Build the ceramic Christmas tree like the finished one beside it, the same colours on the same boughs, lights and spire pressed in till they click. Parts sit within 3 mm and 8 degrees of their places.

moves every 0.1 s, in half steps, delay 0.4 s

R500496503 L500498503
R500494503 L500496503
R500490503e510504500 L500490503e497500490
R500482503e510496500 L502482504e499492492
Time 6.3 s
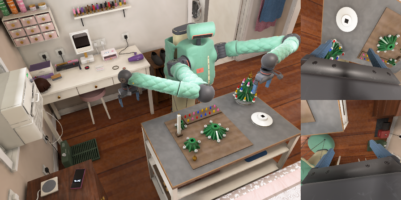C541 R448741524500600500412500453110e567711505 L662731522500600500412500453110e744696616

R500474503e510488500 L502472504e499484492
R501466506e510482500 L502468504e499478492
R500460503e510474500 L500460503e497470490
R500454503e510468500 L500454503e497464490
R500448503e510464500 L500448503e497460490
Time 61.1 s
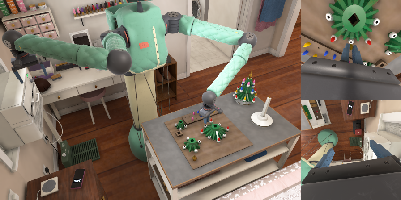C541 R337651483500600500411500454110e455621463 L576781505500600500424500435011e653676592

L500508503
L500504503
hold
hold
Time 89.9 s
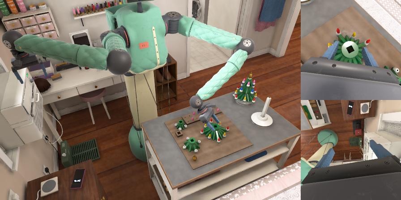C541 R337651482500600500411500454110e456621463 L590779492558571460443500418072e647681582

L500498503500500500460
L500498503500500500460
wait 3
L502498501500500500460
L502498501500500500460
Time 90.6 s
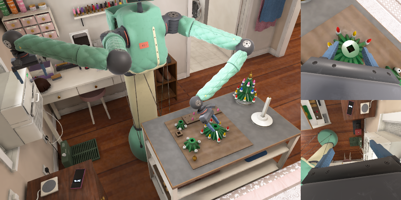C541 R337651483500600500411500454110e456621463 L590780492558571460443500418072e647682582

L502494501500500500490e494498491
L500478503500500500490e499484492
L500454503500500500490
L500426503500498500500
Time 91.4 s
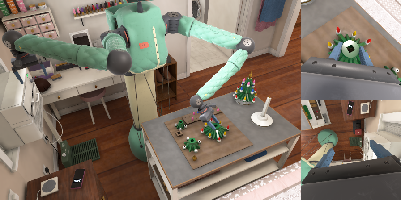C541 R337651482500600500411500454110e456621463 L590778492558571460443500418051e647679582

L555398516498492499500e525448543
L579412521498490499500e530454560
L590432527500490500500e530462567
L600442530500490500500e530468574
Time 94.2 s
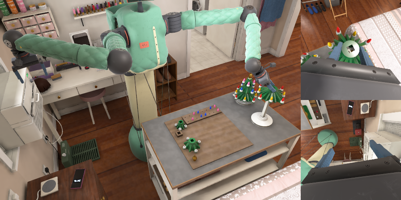C541 R337650483500600500411500454110e455621463 L679724515568571481472500404051e667650645

hold
hold
hold
L496498502
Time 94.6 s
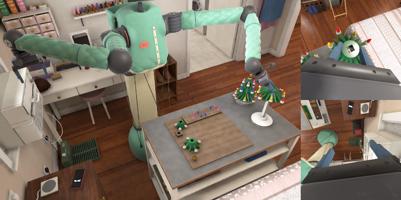C541 R337650483500600500411500454110e456621463 L679724515568571481472500404051e667650645

L496504502498498499500
L496510502
L496514502
L496520502
L494526501
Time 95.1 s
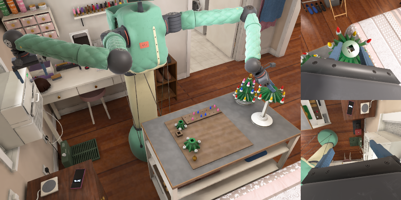C541 R337650483500600500411500454110e456621463 L679724515568571481472500404051e667650645

L496538499e500516470
L497554500e499518467
L498564503e498524466
L496564502e498526466
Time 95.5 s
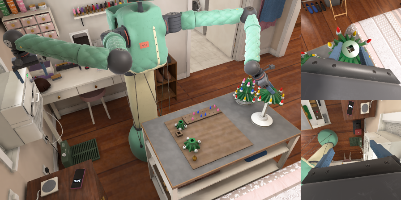C541 R337650483500600500411500454110e456621463 L679728515568571481473500404051e667652644

L496564502e497524463
L496566502e497526463
L496562502e497530468
L496562502e495534464
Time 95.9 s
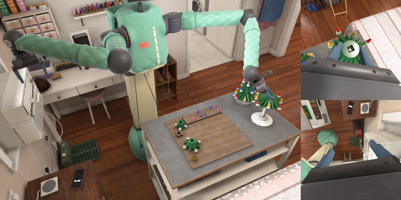C541 R337651483500600500411500454110e456621463 L679738515568571481473500404051e666655641

L496562502e494530461
L493562502e494530461
L496546502e495524469
L496530502
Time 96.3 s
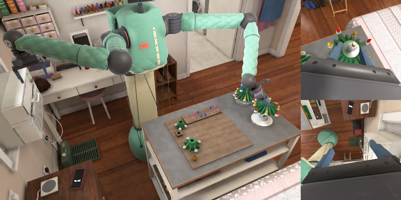C541 R337651483500600500411500454110e455621463 L679753514568571481473499404051e666660637

L496516502
L496510502
L497502500
L497498500
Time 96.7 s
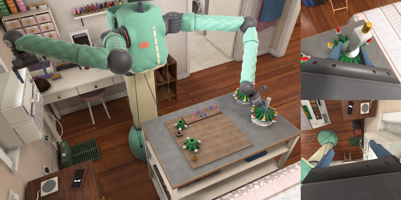C541 R337650483500600500411500454110e455621463 L679767515568571481473500404051e665665633

hold
hold
L499498502500500500521
hold
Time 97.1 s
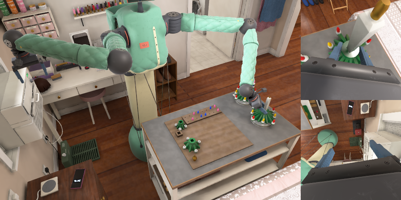C541 R337650483500600500411500454110e455621463 L679772515568571481473500404051e665667632

hold
hold
hold
hold
L489488504
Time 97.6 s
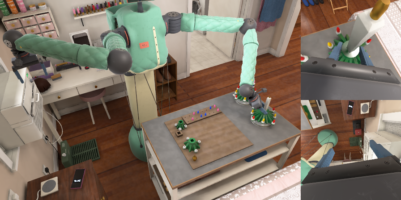C541 R337650483500600500411500454110e456621463 L679772515568571481473500404052e665667632

L474474508
L462460511
L455452514e501484498
L444456515500500503500e501484496
L424472516502496511500e500492490
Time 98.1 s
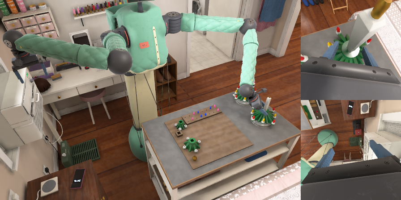C541 R337650483500600500411500454110e456621463 L678772515568571481473500404072e665667632

L405492517503492522500e499500482
L394508518505490526500
L388518519504490528460
L387522521504490528460e496518472
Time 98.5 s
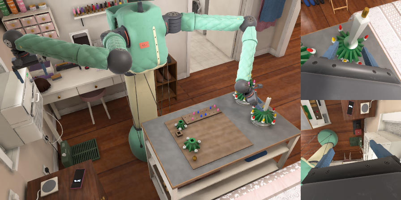C541 R337650483500600500411500454110e456621463 L669764517567571481473500404072e666664635

L386524520505490531460e495516469
L383522520505490531471e493520465
L384522521505490531500e494520468
L387524521503490530500
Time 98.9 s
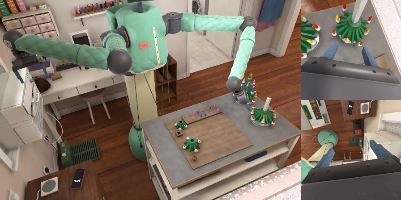C541 R337651483500600500411500454110e456621463 L649765521556582486479498402072e665665633

L384522519503490530500
L386522520505490531500e491528466
L384522521505490531500
L386522520503490530500
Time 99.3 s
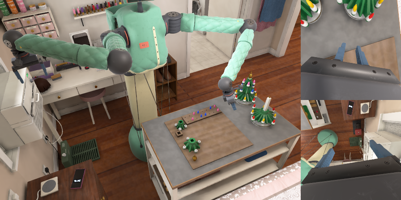C541 R337651483500600500411500454110e456621463 L626770525538592492487497401026e665668628

L393524520504492528500
L405524517504492525500e489534472
L432524512503494520500e489528474
L458522509e491520478
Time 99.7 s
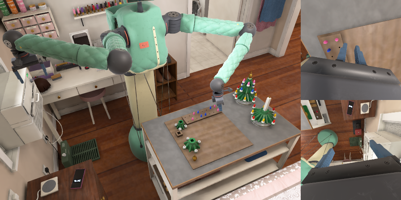C541 R337651483500600500411500454110e456621463 L605774528521598496493498400024e663673624

L479516504
L492506504
hold
hold
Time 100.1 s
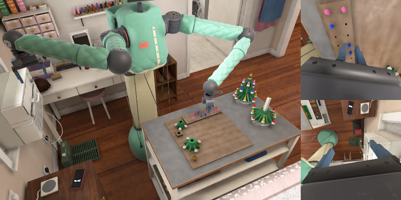C541 R337651483500600500411500454110e456621463 L583780532501600500500500400024e661680619

hold
hold
hold
L502500501
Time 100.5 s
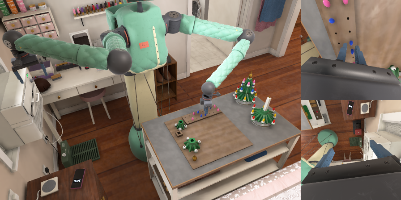C541 R337651483500600500411500454110e456621463 L580783532500600500501500400024e661682618

L503500502
hold
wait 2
L499510502
L497524500
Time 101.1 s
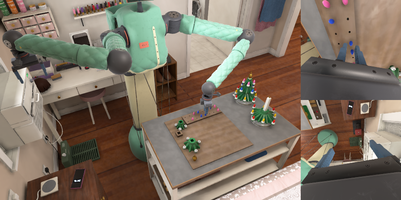C541 R337651483500600500411500454110e456621463 L581783532500600500501500400024e661682618

L497530500
L499524502
L500516503
L500508503
hold
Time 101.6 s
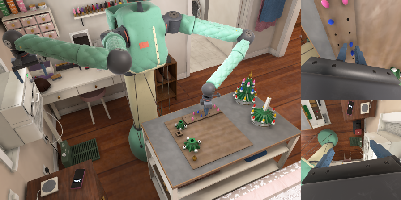C541 R337651483500600500411500454110e456621463 L581785532500600500501500400024e660683618

hold
L499498502500500500476
hold
hold
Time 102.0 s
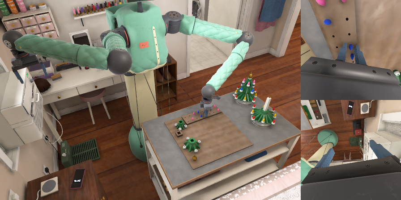C541 R337651483500600500411500454110e456621463 L581789532500600500501500400024e660685618

hold
hold
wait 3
L502496501
L502482501
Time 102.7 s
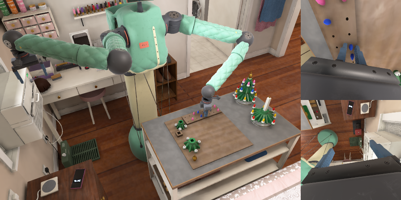C541 R337651483500600500411500454110e456621463 L581790532500600500501500400024e660686617

L498464499e503482492
L490444483500498500500e501476478
L483434462500494500500e496480462
L474438434500492500500e486486435
L468458419500492500500e476494415
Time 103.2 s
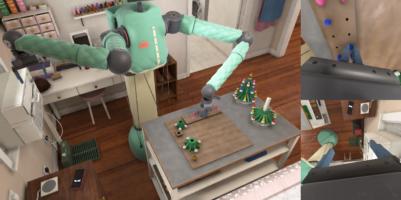C541 R337651483500600500411500454110e456621463 L581789532500600500501500400010e660685618

L465472407500492500500
L463482405500492500500
L463484403498490499500
L463484405498490499500e456508408
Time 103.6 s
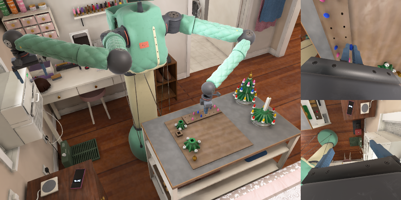C541 R337651483500600500411500454110e456621463 L579778527500600500503500400010e659680612

L463486405497492500500e452504407
L463486403499492502500
L463494403500492500500
L465504409498492499500
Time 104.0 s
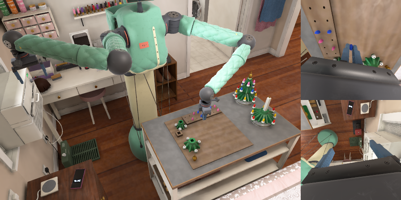C541 R337651482500600500411500454110e456621463 L571773504500600501510501401010e653681593

L472522427498492499500
L482534447497494500500
L490536473e468528469
L496528492e480516480
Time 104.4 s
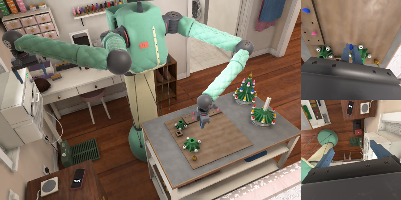C541 R337651483500600500411500454110e455621463 L563771484500600501516501401010e643682576

L502512501500498500500e488510489
hold
L500498503500500500500
hold
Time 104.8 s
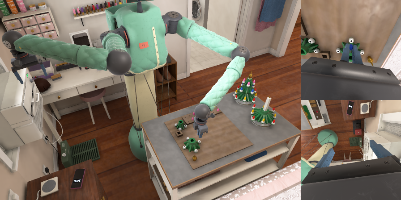C541 R337651482500600500411500454110e456621463 L558778472500600500520500402010e635687567

L499500502
L499508502
L499520502
L500524503
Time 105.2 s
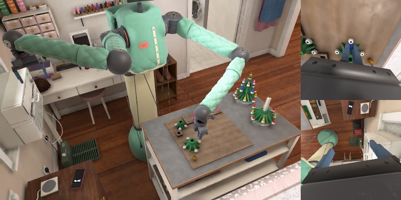C541 R337651483500600500411500454110e456621463 L558779471500600500521500402010e635687566

L500522503
L500520503
L500518503
hold
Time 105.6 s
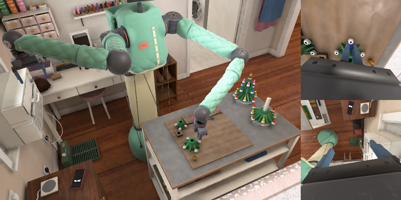C541 R337651482500600500411500454110e456621463 L558782471500600500521500402010e634689566

L500504503
hold
hold
L500518503
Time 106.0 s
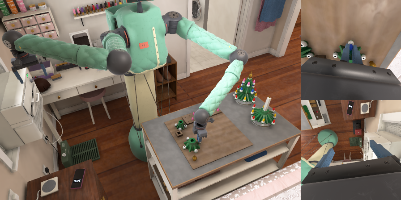C541 R337651482500600500411500454110e456621463 L558786471500600500521500402010e633691566

L499532502e484520491
L499530502e484516488
L500524503
L502512501
L500500503500500500513
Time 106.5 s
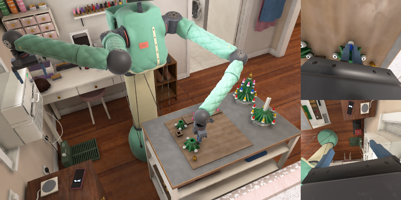C541 R337651483500600500411500454110e456621463 L558787471500600500521500402010e633692566

L500498503
L499498502499500502500
hold
L501488506
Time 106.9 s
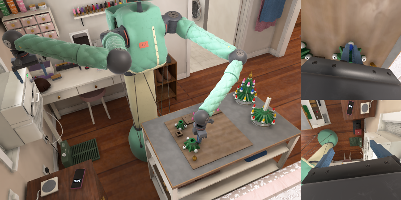C541 R336651483500600500411500454110e456621463 L558788471500600500521500402011e632692565

L501474506
L502456507
L507442528500512500500
L515438554500524500500e531464525
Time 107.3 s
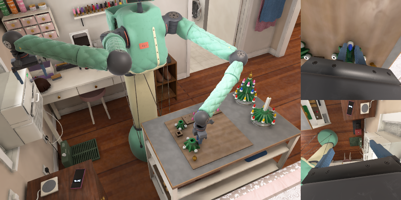C541 R337651482500600501411500454110e456621463 L558789471500600501521501402024e632692565

L520456580500530500500e541468543
L524476598500532500500e546480559
L526498609500532500500e544494568
L526504606500532500500e542494568
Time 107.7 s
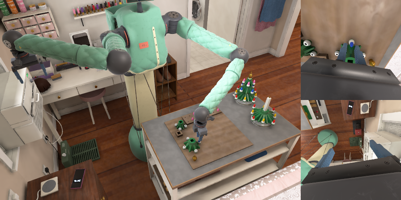C541 R337651483500600500411500454110e456621463 L558781473500600500518500402024e635689567

L525510603502532501500e537494565
L524512605502532501500e536494569
L526510602500530500500e532494568
L525510601500530500500
